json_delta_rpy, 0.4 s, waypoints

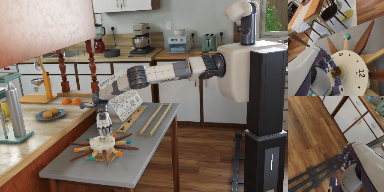R 500 -271 1017, 0 0 -100, 100 0 0, 27, tips 16 18 107, 16 76 107, 6 44 74, -10 41 66, -22 39 60. L 218 752 887, 0 1 -100, 99 -11 0, 12, tips 17 -28 106, 17 -66 107, 6 -43 71, -10 -40 63, -21 -39 57. Base. Camera -1326 917 1593, 92 -24 -30, -28 -96 -8

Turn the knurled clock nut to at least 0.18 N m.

{"right": {"position": {"x": -0.1, "y": 0.5, "z": 0.2}, "thumb": {"thumb_x": 0.1, "thumb_y": 0.1, "thumb_z": 0.0}, "index": {"index_x": 0.0, "index_y": 0.0, "index_z": -0.1}, "middle": {"middle_x": 0.0, "middle_y": 0.2, "middle_z": -0.6}, "ring": {"ring_x": 0.0, "ring_y": 0.1, "ring_z": 0.1}, "little": {"little_x": 0.2, "little_y": 0.0, "little_z": 0.0}}, "left": {"position": {"x": -1.5, "y": 3.1, "z": -0.5}, "rotation": {"roll": -0.2, "pitch": 0.1, "yaw": -51.1}, "grip": 0.00, "thumb": {"thumb_x": 1.1, "thumb_y": -6.5, "thumb_z": -2.1}, "index": {"index_x": 1.5, "index_y": 7.5, "index_z": -2.4}, "middle": {"middle_x": 0.0, "middle_y": -0.1, "middle_z": -5.1}, "ring": {"ring_x": 0.0, "ring_y": 0.0, "ring_z": -4.6}, "little": {"little_x": 0.0, "little_y": -0.8, "little_z": -3.7}}, "base": {"forward": -0.1, "left": 0.0, "turn_left": 0.0}}
